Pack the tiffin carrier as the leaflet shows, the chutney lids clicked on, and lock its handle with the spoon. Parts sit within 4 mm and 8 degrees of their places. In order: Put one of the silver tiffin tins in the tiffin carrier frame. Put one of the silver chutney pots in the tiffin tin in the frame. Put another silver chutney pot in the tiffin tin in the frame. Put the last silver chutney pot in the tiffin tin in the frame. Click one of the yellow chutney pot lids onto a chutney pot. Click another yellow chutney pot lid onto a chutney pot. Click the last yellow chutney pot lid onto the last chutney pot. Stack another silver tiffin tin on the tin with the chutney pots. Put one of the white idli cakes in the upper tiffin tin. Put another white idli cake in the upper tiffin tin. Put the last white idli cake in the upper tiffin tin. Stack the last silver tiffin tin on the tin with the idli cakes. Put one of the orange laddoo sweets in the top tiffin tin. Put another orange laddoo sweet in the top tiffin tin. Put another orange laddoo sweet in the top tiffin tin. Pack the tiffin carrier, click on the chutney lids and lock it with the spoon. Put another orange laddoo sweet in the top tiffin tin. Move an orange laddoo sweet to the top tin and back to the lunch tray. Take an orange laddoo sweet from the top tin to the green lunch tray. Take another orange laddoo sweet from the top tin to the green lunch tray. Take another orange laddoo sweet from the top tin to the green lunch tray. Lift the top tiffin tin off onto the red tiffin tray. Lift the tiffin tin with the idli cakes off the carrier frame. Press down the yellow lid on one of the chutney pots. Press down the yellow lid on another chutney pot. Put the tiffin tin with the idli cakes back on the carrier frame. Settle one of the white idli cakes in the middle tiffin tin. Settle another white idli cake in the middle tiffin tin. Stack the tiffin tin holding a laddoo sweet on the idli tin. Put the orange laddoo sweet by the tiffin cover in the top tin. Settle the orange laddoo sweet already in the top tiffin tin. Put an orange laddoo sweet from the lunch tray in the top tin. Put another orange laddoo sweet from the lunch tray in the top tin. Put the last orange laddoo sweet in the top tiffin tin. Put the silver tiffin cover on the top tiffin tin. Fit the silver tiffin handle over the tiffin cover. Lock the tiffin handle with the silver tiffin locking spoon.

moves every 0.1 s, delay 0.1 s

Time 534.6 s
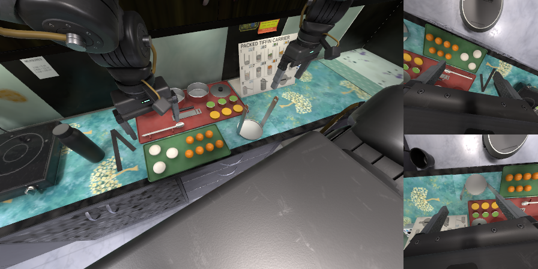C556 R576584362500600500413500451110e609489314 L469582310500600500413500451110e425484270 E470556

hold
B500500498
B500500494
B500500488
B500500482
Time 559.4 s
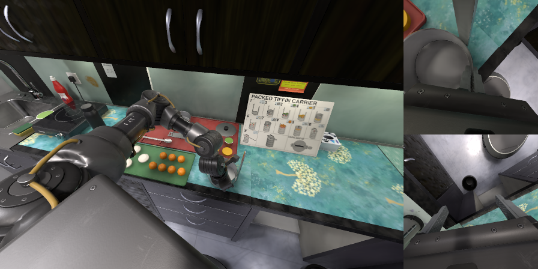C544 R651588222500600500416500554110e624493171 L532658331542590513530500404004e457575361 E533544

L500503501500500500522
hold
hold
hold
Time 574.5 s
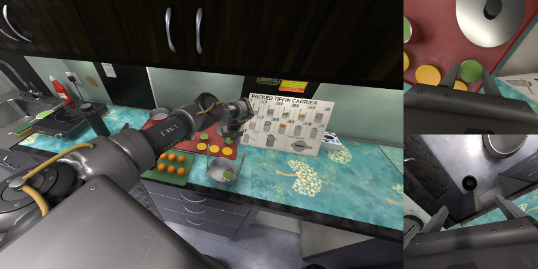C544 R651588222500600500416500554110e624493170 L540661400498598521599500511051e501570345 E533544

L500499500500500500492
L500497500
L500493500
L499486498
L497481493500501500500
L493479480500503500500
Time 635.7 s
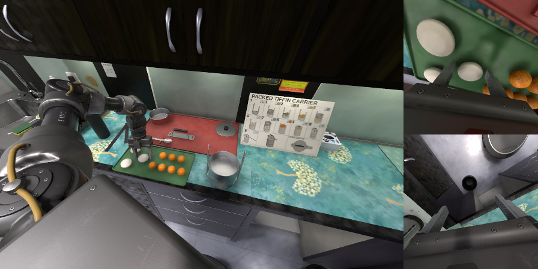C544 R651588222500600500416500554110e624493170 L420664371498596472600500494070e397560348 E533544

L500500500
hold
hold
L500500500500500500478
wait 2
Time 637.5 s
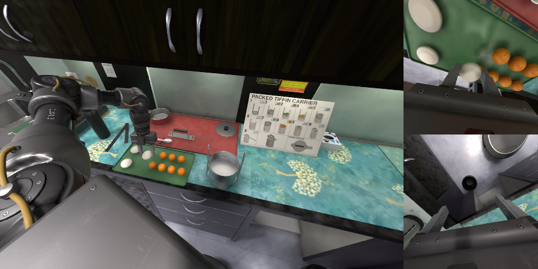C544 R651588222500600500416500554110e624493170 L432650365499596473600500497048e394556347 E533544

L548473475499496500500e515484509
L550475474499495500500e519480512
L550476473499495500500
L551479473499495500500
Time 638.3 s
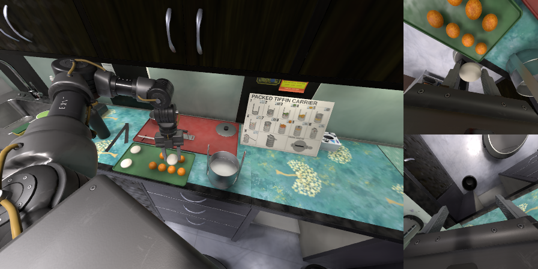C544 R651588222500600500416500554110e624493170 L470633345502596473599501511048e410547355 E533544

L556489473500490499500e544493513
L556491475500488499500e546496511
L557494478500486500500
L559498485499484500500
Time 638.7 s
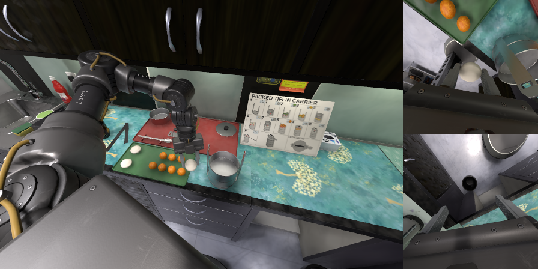C544 R651588222500600500416500554110e624493171 L491629335507596474597500525048e426544360 E533544

L560502494499483500500
L560507504500483499500
L558510512500483499500
L551512516500485499500e538508500
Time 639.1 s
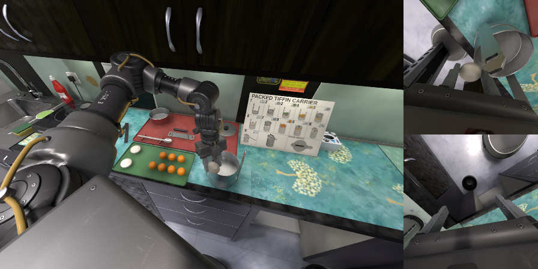C544 R651587222500600500416500554110e623493170 L514630334512596476589500545048e446545362 E533544

L542511518500487499500
L530508515501491499500
L517506511501494500500
L508503506
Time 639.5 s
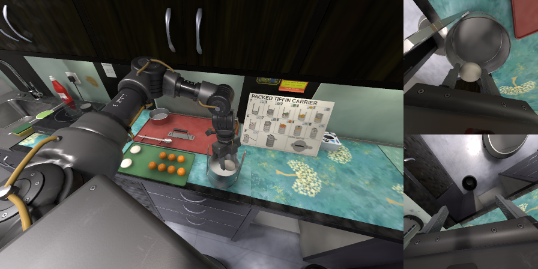C544 R651588222500600500416500554110e624493170 L529634340516596478581500559048e459548362 E533544

hold
hold
hold
L500503500
L500508500
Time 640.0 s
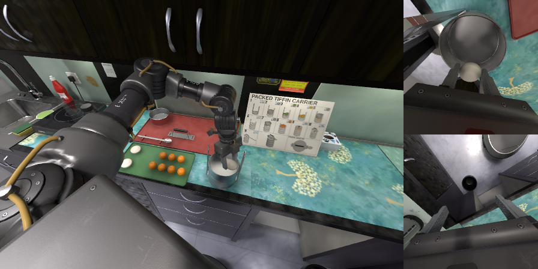C544 R651588222500600500416500554110e624493170 L530635341516596478580500560048e461549362 E533544

L500516500
L500521500
L500524499
L501523499
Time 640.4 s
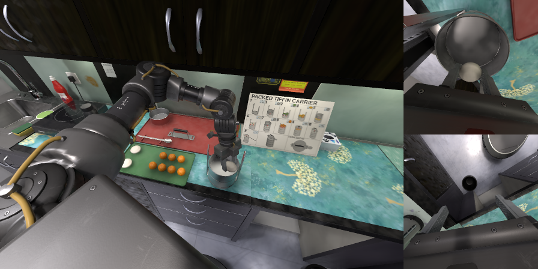C544 R651588222500600500416500554110e624493170 L531640341516596478580500560048e462553362 E533544

L501519499
L501514500
L500510500
L500506500
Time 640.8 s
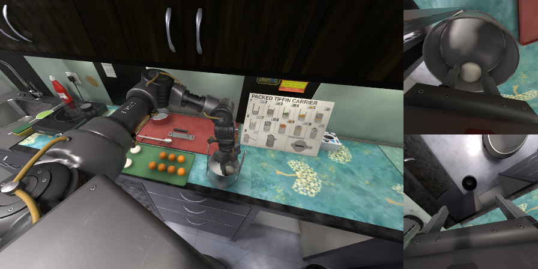C544 R651588222500600500416500554110e624493170 L531648340516596478580500560048e463558362 E533544

hold
hold
hold
L499500499500500500512
hold
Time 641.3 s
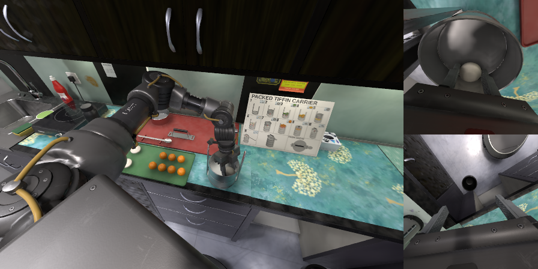C544 R651588222500600500416500554110e624493170 L531649340516596478580500560048e463559362 E533544

hold
L500500500
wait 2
L500498500
L500495500
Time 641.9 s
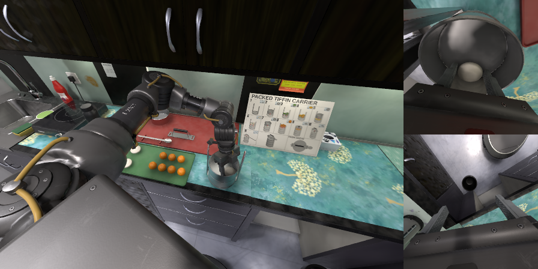C544 R651588222500600500416500554110e624493170 L531649340516596478580500560060e463559362 E533544

L500486500
Re500500501 L500475500e497481501
L498464500e494474501
L494458500e489471501
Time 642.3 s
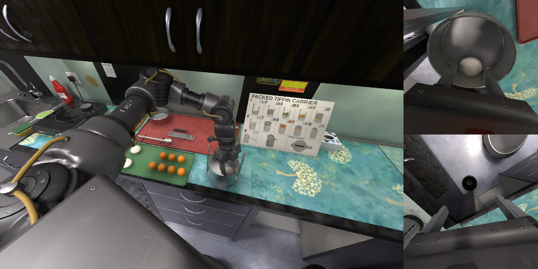C544 R651588222500600500416500554110e624493170 L531643340516596478580500560060e463556362 E533544

L486455499e481471501
L476453499500501501500e475469500
L465453499501502501500e465469499
L459455501501502501500e459470497
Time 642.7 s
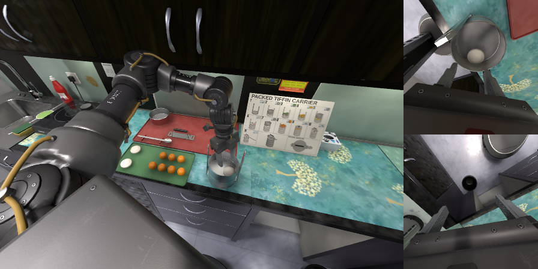C544 R651588222500600500416500554110e623493171 L525625340516596479580500560060e456544362 E533544

L453461503502502502500e455473495
L448468507502503503500e452476493
L445479511503504503500e450477490
L443490516503503503500e450482488
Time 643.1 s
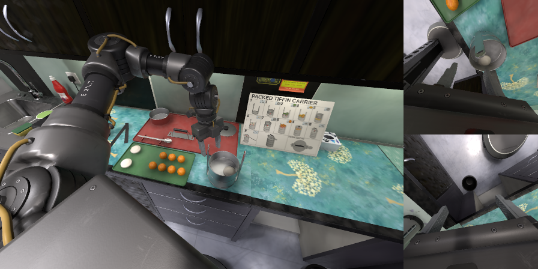C544 R651588222500600500416500554110e624493171 L507611342514597481582499557060e439534360 E533544

L441502520503503503500e452487486
L442511521503503503500e454498487
L444517522503503503500e457507488
L445520524504503503500
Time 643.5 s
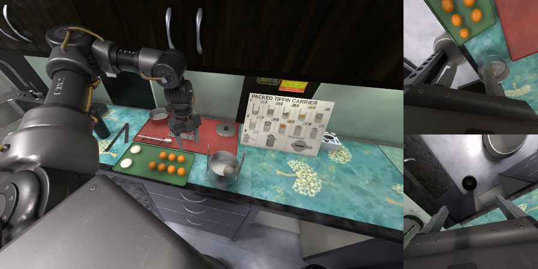C544 R651588222500600500416500554110e624493171 L485612349510598485584500554060e420529355 E533544

L447523525504502503500
L448524525504502503500
L448526525503502502500
L448526525503502502500
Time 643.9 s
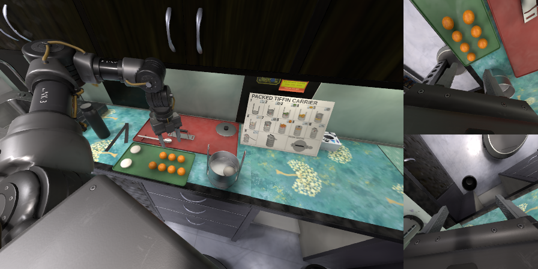C544 R651588222500600500416500554110e624493170 L464621359506599489586500551060e405535351 E533544

L449526524503502502500e471516485
L449527524504502502500
L450527524504501502500
L450528523503501502500
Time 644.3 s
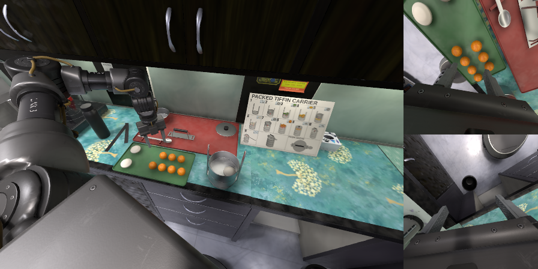C544 R651588222500600500416500554110e624493170 L445631368504600493587500548060e393543345 E533544

L449528524503501502500
L449529524503502502500
L450528523504502502500
L450529522
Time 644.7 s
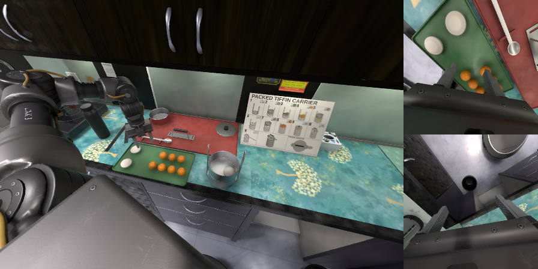C544 R651588222500600500416500554110e624493170 L425642377502600496588500547060e386549340 E533544

L455526520503502501500
L461523517
L473516513503501501500e497509497
L483510508e498508498
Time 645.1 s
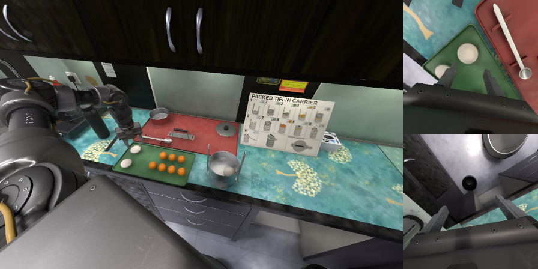C544 R651588222500600500416500554110e624493170 L408652384501600498589500545060e383553337 E533544

L491504504e497506499
hold
hold
L501500501
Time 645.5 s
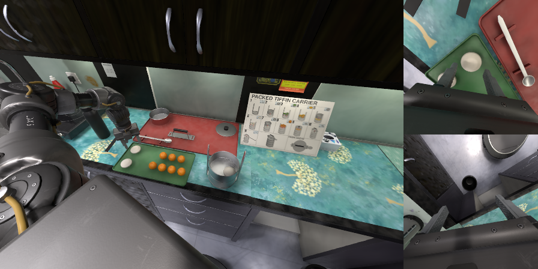C544 R651588222500600500416500554110e624493171 L405654385500600500589500545060e382556337 E533544

hold
L500501500500500500510
L500502499
L500506499
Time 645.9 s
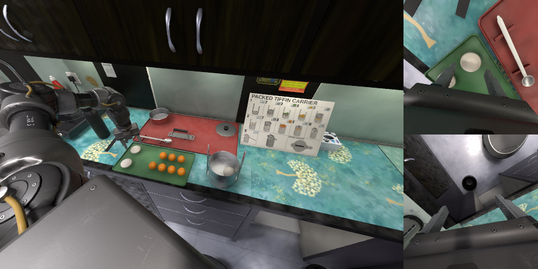C544 R651588222500600500416500554110e624493170 L405654385500600500589500545070e382556337 E533544

L500513500
L500519500
R500500500 L500522500
L500522500
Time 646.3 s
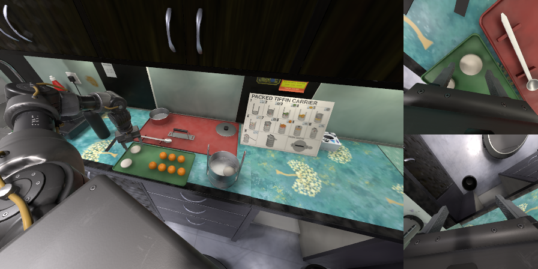C544 R651588222500600500416500554110e624493170 L405659385500600500589500545070e383557338 E533544

L500516500
L500509500
L500504500
hold
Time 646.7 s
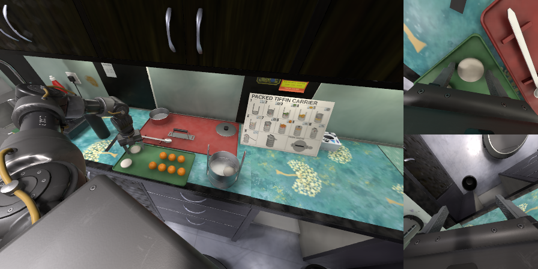C544 R651588222500600500416500554110e624493170 L405665385500600500589500545070e385559339 E533544

L500500500
hold
hold
hold
L500500500500500500477
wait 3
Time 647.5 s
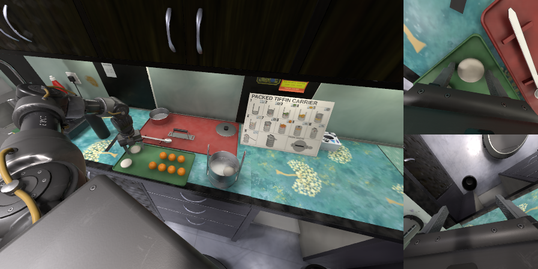C544 R651588222500600500416500554110e624493170 L405665385500600500589500545065e385559340 E533544

hold
hold
L500499500
L500496500
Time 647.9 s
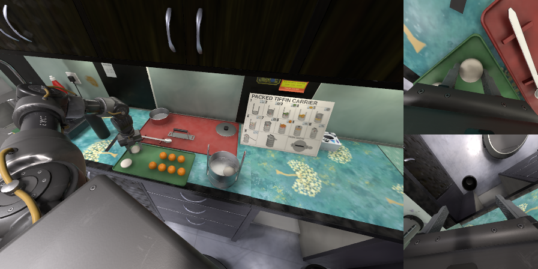C544 R651588222500600500416500554110e624493170 L405665385500600500589500545049e385559340 E533544

L501492499
L506485498500501500500
L513479495500503500500
L528474492500505500500
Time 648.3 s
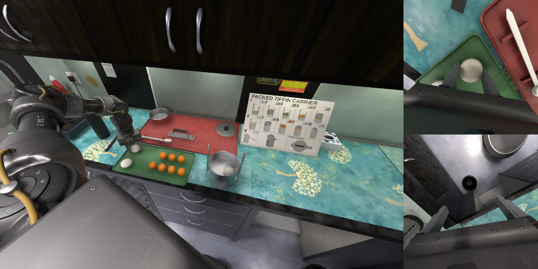C544 R651588222500600500416500554110e624493170 L406663385500600500590500544048e384558339 E533544

L542475487500507500500
L553476485500508500500
L556477483499509500500
L557478483499509500500
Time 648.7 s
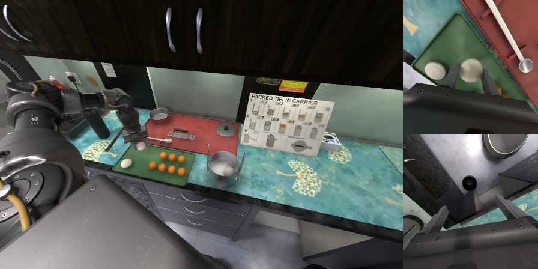C544 R651588222500600500416500554110e624493171 L420653381500600501593500537048e385556339 E533544

L557479483500508500500
L557480483500507500500
L557480483499507500500
L559480484499508500500e541486524
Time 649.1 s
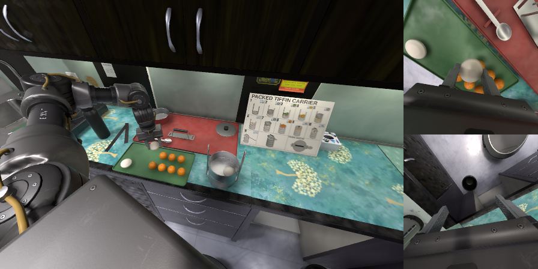C544 R651588222500600500416500554110e624493170 L441645374500600501596500527048e393553346 E533544

L560480486499508500500e546480524
L560480488500508500500e549478522
L559480490500507500500e553478519
L559480491500508500500e555476516
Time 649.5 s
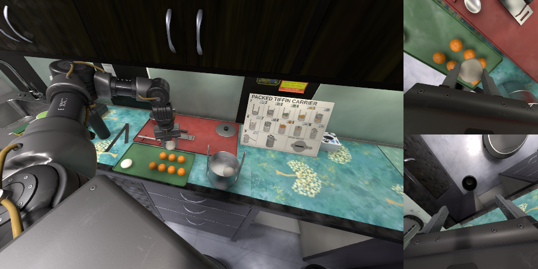C544 R651588222500600500416500554110e624493170 L464637369500600500599500517048e410547355 E533544

L560481494499508499500e556476512
L560484494499509499500
L561486494500510500500
L562491490500511500500
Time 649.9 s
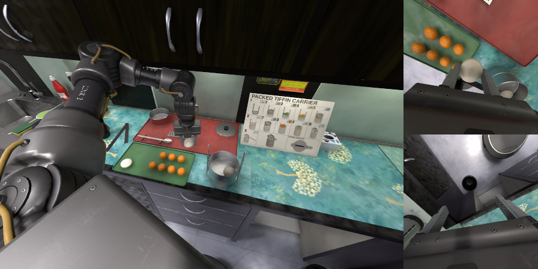C544 R651588222500600500416500554110e624493170 L487630366500600500600500506048e432538360 E533544

L562498487500512500500
L558506483500512499500
L555512480500512499500
L545517478500510500500e549509495
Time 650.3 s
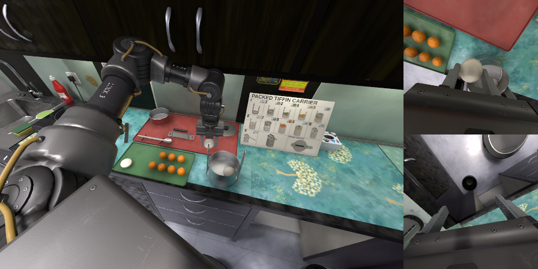C544 R651588222500600500416500554110e623493170 L511628361500600500600500490048e454537361 E533544

L536518480500509500500e541508494
L522514486500506500500
L512508492500503499500
L504503496
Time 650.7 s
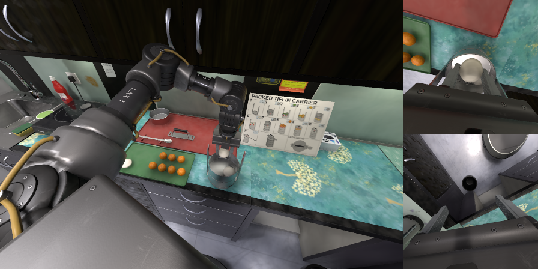C544 R651588222500600500416500554110e623493170 L525635354499600500598501478048e470540359 E533544

hold
hold
hold
hold
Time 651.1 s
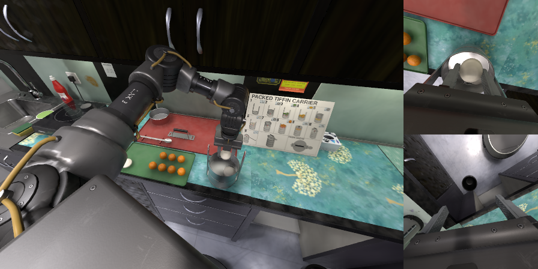C544 R651588222500600500416500554110e624493170 L527636353500600500598500478048e472541359 E533544

hold
L499503500
L499507500
L499515500
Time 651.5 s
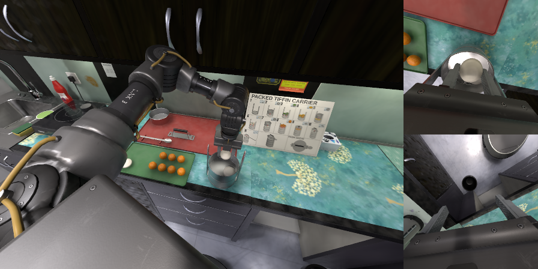C544 R651588222500600500416500554110e624493170 L527636353500600500598500478048e471541359 E533544

L500521501
L500525502
L500524502
L500519502
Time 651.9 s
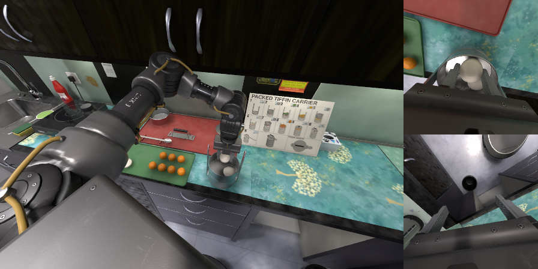C544 R651588222500600500416500554110e624493170 L527643353500600500597500478048e473546359 E533544

L500514501
L500509500
L500506500
hold
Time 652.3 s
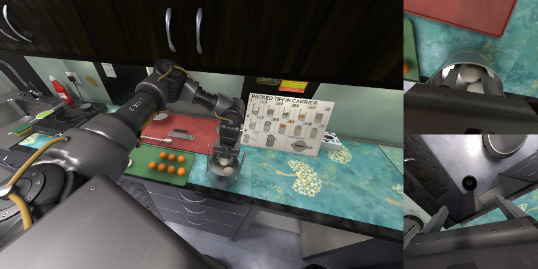C544 R651588222500600500416500554110e624493170 L527649354500600500597500478048e474551359 E533544

hold
hold
L500500500500501500512
hold
hold
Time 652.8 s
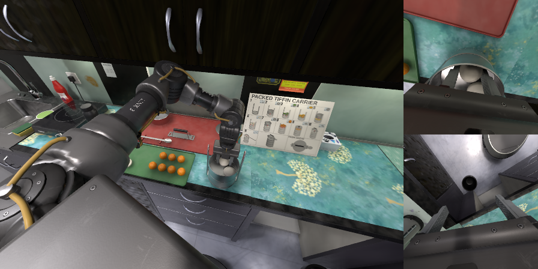C544 R651588222500600500416500554110e624493170 L527650354500600500597500477048e474551359 E533544

hold
L499499500
L499496499
L500491500
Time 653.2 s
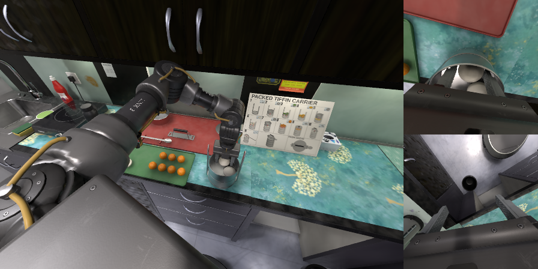C544 R651588222500600500416500554110e624493170 L527650354500600500597500477060e474551359 E533544

L500480500
L500469501
L498462502500499500500
L494462504
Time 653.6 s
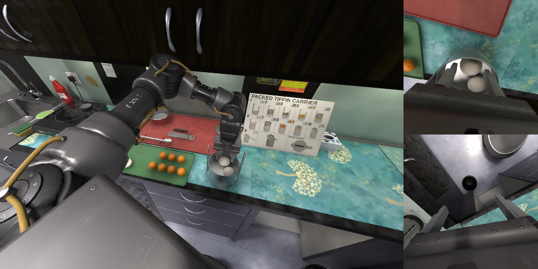C544 R651588222500600500416500554110e624493170 L527641354500600500597500477060e472547359 E533544

L482467511e479475501
L468474518499502501500e467478503
L453486519499507501500e455486505
L445496516499513500500e447494505
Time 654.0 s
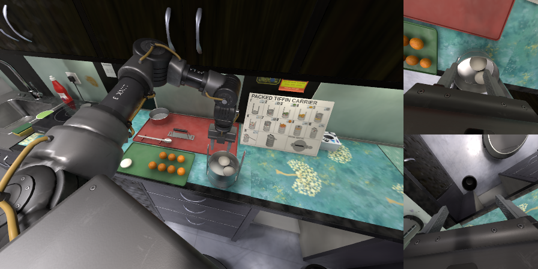C544 R651588222500600500416500554110e623493171 L518629359500600500597500476060e464537360 E533544

L440505511500517500500
L439509508500519500500
L438511505499519501500
L438513503499519501500
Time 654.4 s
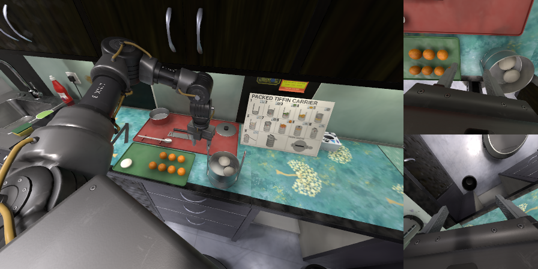C544 R651588222500600500416500554110e624493170 L496631363500600499589500455060e444537361 E533544

L438514501498519501500
L438514500498518502500e448506489
L438513499498517502500
L439513498498517503500
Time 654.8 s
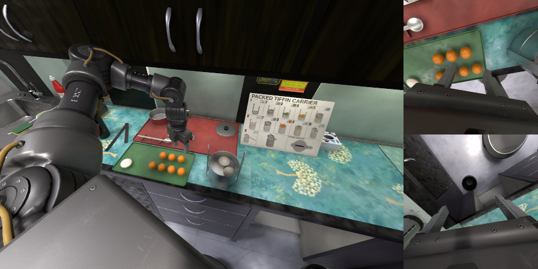C544 R651588222500600500416500554110e624493170 L472636363498600497576500434060e422540358 E533544

L439513499497516503500
L437514499497515504500
L438514499497514504500
L438515499498515504500e463510479
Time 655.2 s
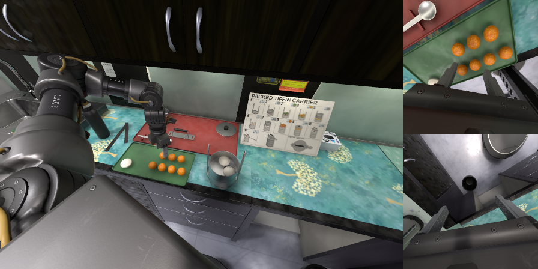C544 R651587222500600500416500554110e623493170 L448641363493600495560500420060e404544352 E533544

L439515500498514504500
L439515500498514504500e465516476
L438516500498514505500
L440516500498513505500
